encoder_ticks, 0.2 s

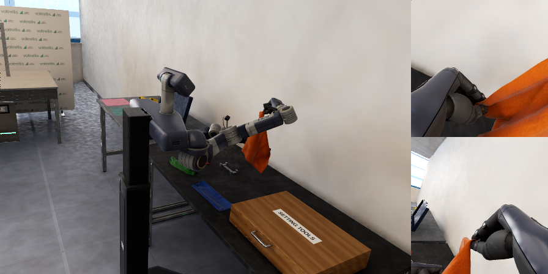R joints -25 96 59 66 15 -112 -40, 577 -21 1341, 3 76 -65, 45 57 69, 0, tips 15 40 125, 20 52 126, 3 50 125, -12 47 122, -27 49 109. L joints 48 54 -72 107 34 -36 103, 579 40 1137, 33 -92 -21, -94 -34 -1, 0, tips 14 -39 125, 21 -49 125, 3 -48 126, -13 -47 122, -28 -49 110. Torso joints 597. Base. Camera -475 -1376 1799, 43 83 -35, 90 -43 8
1764,3139,2721,2794,2216,768,1587,0,15,40,125,20,52,126,3,50,125,-12,47,122,-27,49,109,2595,2657,1225,3268,2435,1638,3225,0,14,-39,125,21,-49,125,3,-48,126,-13,-47,122,-28,-49,110,597,0,0,2048

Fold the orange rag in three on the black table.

1767,3136,2705,2803,2200,780,1591,0,17,63,116,19,38,121,4,44,123,-12,47,122,-28,48,109,2597,2710,1212,3253,2461,1641,3213,0,17,-61,116,20,-38,121,5,-42,122,-13,-47,122,-28,-49,110,596,0,0,2048
